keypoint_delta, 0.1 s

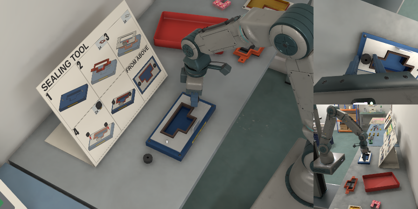R 83 1147 999, 0 100 -1, -16 -1 -99, 37. Base. Camera 1194, -2 76 65, 100 3 0

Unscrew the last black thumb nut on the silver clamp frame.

R499500499489500485512500516 B500500500
